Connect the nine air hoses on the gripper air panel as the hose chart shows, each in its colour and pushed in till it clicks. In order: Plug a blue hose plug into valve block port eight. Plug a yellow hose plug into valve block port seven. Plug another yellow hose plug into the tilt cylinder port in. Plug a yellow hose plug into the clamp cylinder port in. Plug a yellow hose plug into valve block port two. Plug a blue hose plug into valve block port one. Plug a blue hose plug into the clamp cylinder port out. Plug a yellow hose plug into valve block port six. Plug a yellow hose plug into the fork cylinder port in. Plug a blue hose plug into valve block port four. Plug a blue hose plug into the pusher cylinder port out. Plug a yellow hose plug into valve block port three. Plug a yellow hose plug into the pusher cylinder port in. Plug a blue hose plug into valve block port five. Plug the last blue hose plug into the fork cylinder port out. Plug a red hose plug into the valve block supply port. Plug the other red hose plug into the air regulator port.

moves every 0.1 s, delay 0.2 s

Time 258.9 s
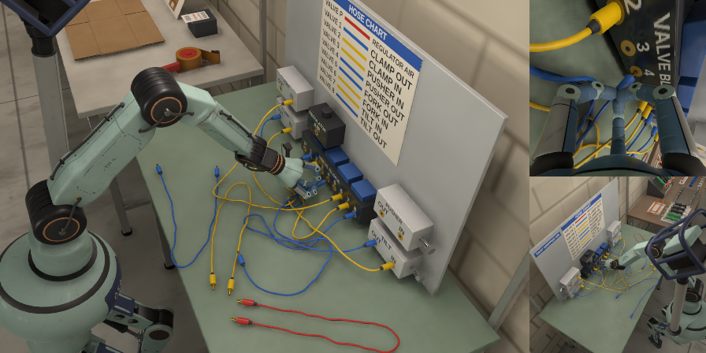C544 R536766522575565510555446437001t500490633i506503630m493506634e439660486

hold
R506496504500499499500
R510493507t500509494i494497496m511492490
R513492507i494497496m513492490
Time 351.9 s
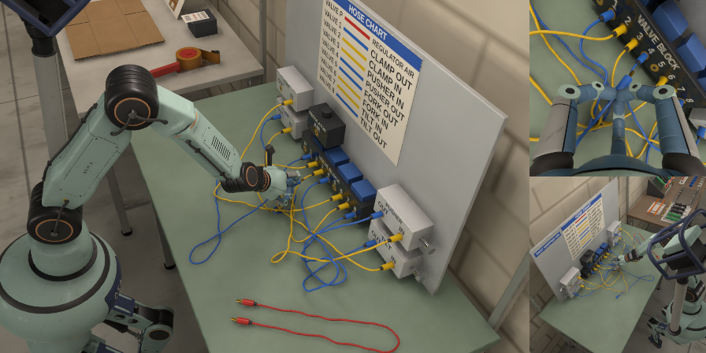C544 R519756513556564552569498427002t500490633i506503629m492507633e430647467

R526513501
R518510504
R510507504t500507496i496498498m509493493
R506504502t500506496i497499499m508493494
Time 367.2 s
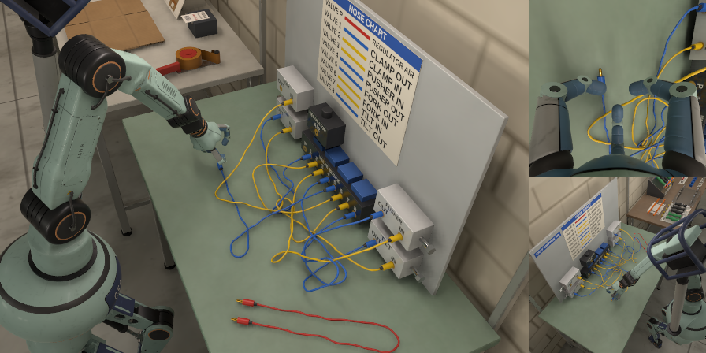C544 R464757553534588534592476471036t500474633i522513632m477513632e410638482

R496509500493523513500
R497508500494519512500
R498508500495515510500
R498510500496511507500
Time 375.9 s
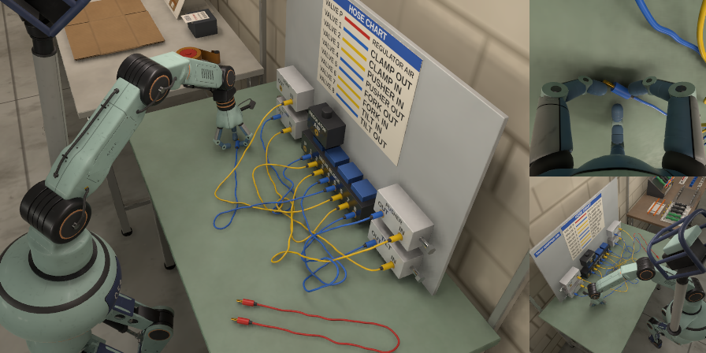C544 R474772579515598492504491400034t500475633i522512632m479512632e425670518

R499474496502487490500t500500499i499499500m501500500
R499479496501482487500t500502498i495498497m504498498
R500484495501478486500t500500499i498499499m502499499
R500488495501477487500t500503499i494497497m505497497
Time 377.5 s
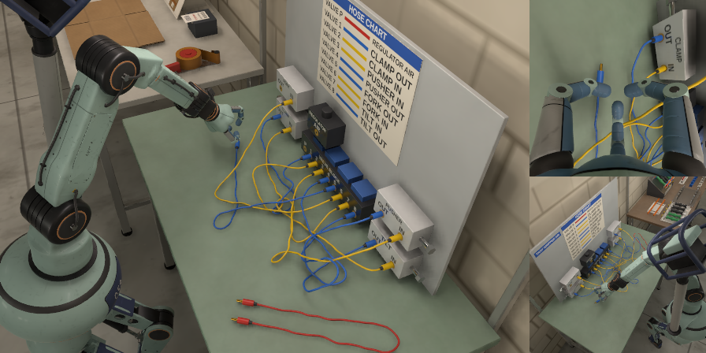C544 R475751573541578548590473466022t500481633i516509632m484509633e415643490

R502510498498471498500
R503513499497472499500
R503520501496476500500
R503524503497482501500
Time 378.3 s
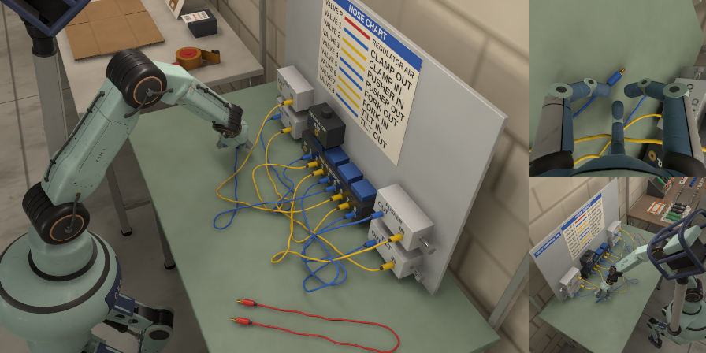C544 R476764573505580560589469534022t500481633i516509632m484509633e428653492

R500503501500500501500
hold
R500500500
hold
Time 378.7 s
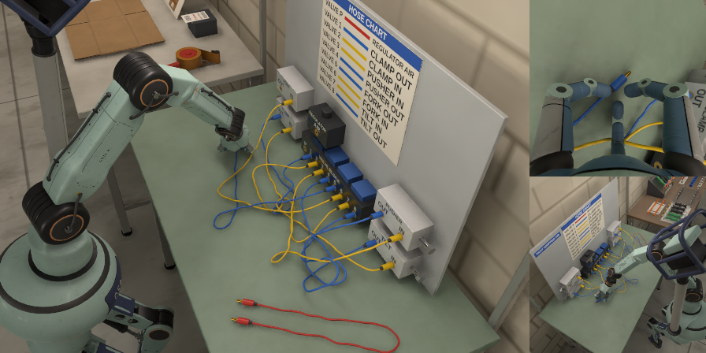C544 R476768574503581559589471535022t500481633i516509632m484510633e430655494

R500501500
R500502502
R499504503500499499500
R499505503
R499505502
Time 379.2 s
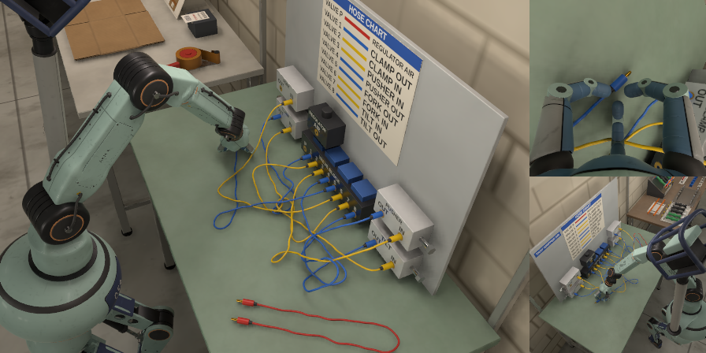C544 R476768574503581559589471535022t500481633i516509632m484510633e430655494

R500505502
R500505501
R500506500
R500506500
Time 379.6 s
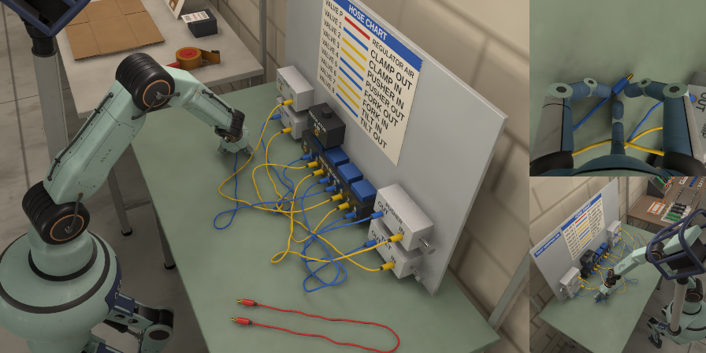C544 R476770575504581559589470535022t500481633i516509632m484510633e431657495

R500506500
R500500500
Rm499499500
hold
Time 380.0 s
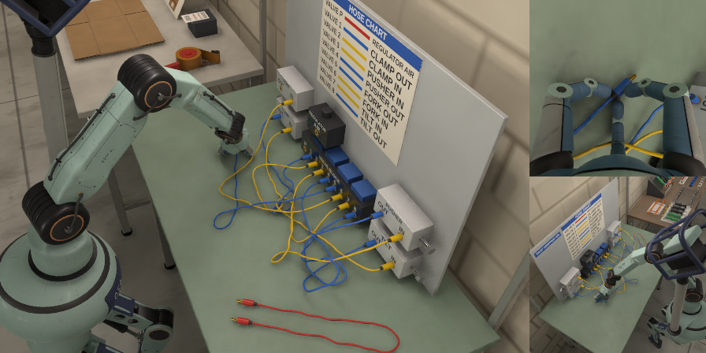C544 R475772575504581559589470535021t500482632i516509632m484510633e432658496

hold
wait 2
R500501500t500505500i496498500m504497500
R500502500
Rt500505500i496498500m505497500
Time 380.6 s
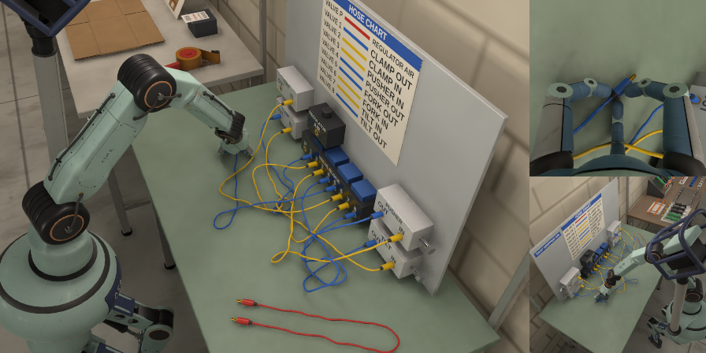C544 R476772575504581559589470535022t500481633i516509632m484509633e432658496

R500502501t500504500i496498500m505497500
Rt500504500i500500501m505497500
Rt500502500i501500500m505497500
R500502500t500501499i499498499m502499498
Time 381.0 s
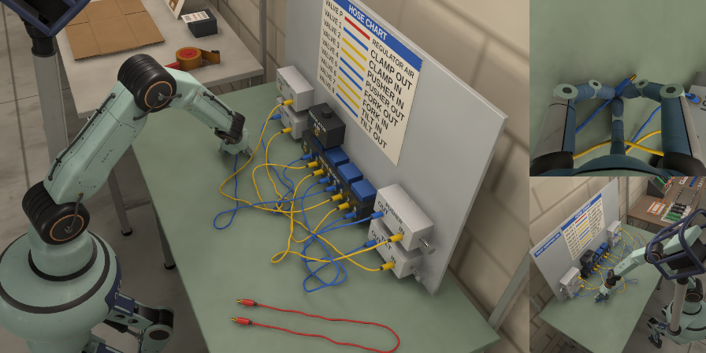C544 R476772575504581559589470535012t500487633i513508632m488507633e432658496

Rt500503498i494496497m505497496
Rt500504497m505496495
Ri493496497
hold
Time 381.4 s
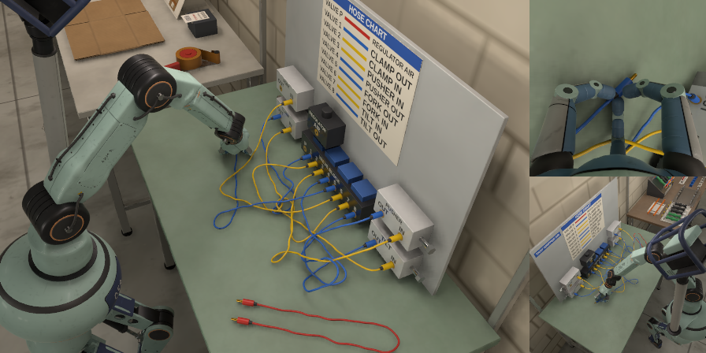C544 R476772575504581559589470535010t500488633i514508632m491506633e432658496

hold
R500501501
R500500501
R499498500503499500500i497498499
R499495500507499500500i497498499
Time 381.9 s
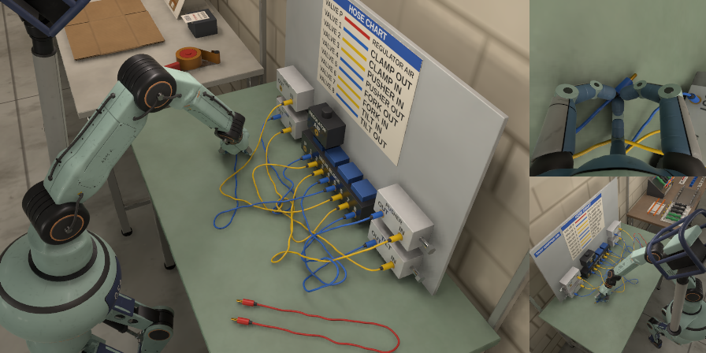C544 R476772575504581559589470535008t500488632i511506631m491506633e432658496

R500493499512500500500i497498499m506496496
R501491499514500499500t500505497i496498498m507496495
R501489500510501498500m507495495
R502487502t500505497i496498498
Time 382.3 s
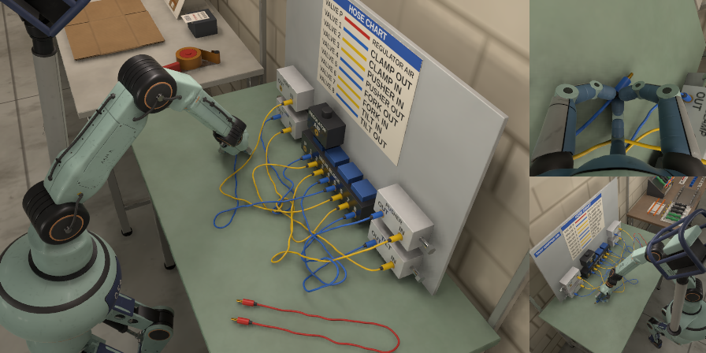C544 R475770575503574567588467533006t500488632i509505630m491506633e432657494

R503486506501503498500
R505485508499506498500
R507483510498510498500i499500500m506495496
R509481511498512497500t500505497i498499499m507494495
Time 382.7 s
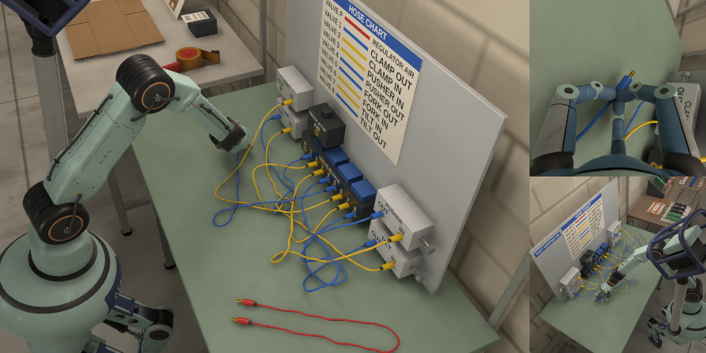C544 R476764576507568573588462527003t500489632i506503629m492506632e431655492

R510482511498513497500
R510483512498514498500
R510485511498514499500
R509486510498514499500t500506496i497499498m508494493
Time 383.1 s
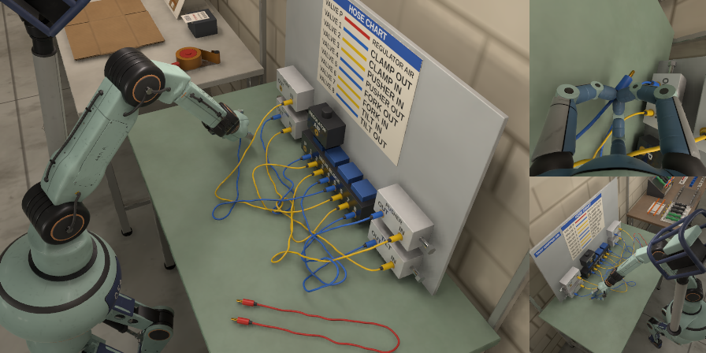C544 R480757581521569569590459514002t500489632i506503629m492506633e426651493

R508485510498515499500t500506497i498499499m507494494
R507485510499515499500
R507486509500514499500
R506487508500513499500i497499499
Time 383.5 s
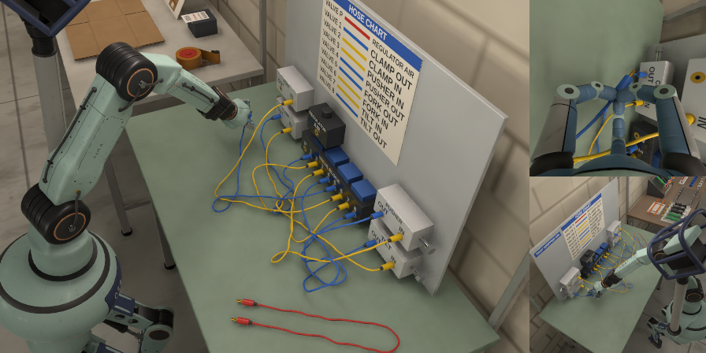C544 R484751585536571561591458495002t500490632i506503629m492506633e422649495

R505488507500513499500
R505489507500514500500
R504489507501514500500
R503490507501513500500
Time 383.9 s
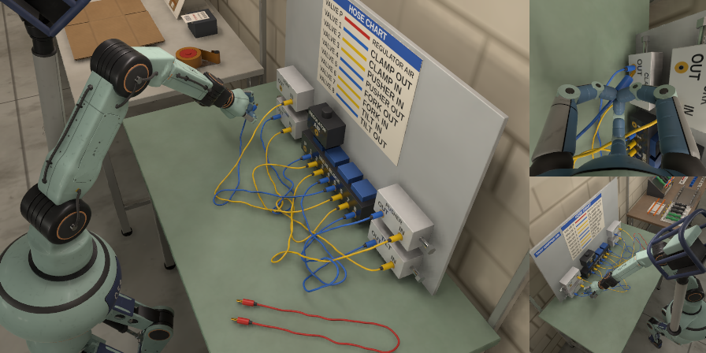C544 R487746588546571553588458480002t500490633i506503629m492507633e419649498

R502490507501513500500
R502491506501513500500
R502491507501513500500
R502491508501513500500
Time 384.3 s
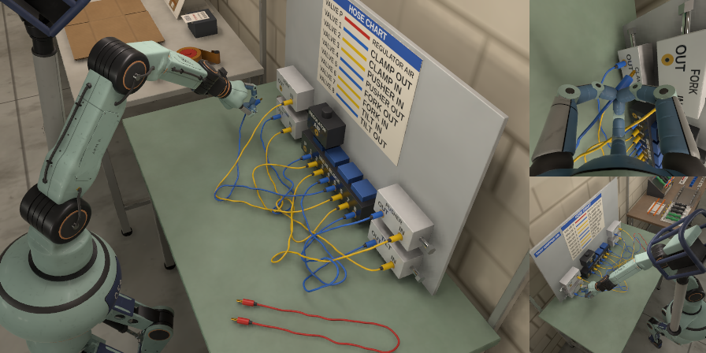C544 R489741591556571543582459460002t500490633i506503629m492507633e417649501

R503491508501513500500
R504493508502513500500
R507494509502512500500
R509496510503511500500
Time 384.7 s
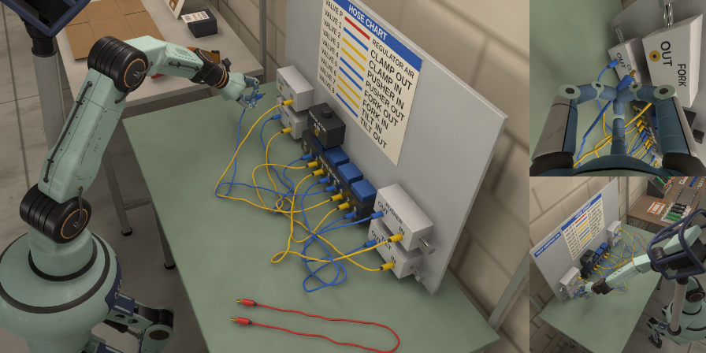C544 R490737594563570532573460444002t500490633i506503629m492507633e415651506

R512499510503508499500
R513501508502505499500
R512501506501503499500
R509502504501502499500
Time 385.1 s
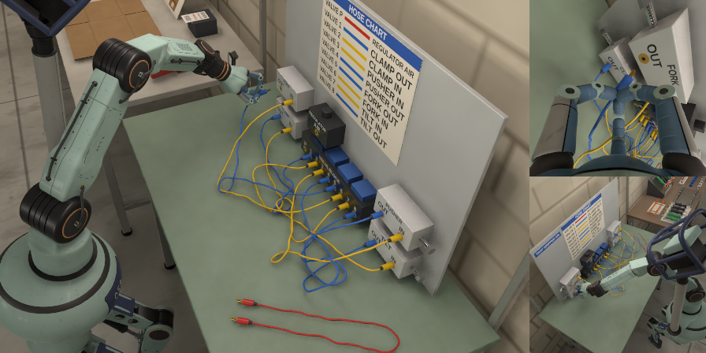C544 R493735597567570525564463432002t500490633i506503629m492507633e416656511

R506502503
R504501502501500499500
R502500501
hold
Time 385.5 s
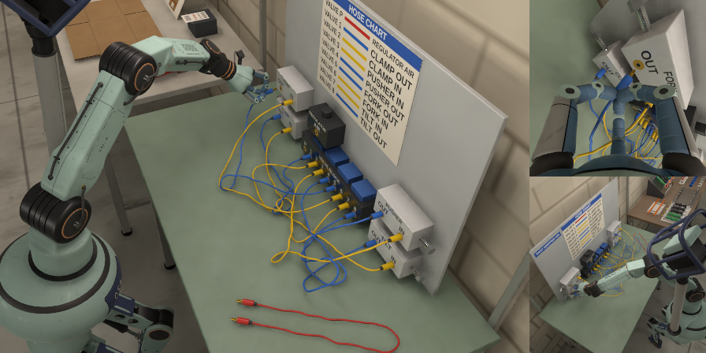C544 R498736599569569523560463429002t500490633i506503629m492507633e418660514

hold
hold
R500499501500501500500m507494494
R501497503499502500500i498499499
R502497505499503500500t500505497m507494495
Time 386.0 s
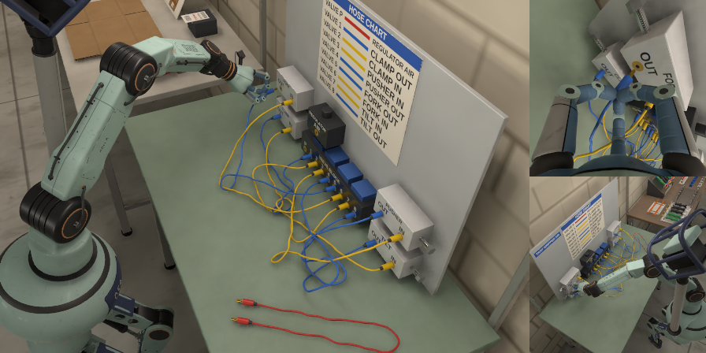C544 R499736600569568524560463429002t500490633i506503629m492507633e418660514

R501497506500504500500
R501498505500504500500i499499500m506494495
R502499502i498499500
R503502500
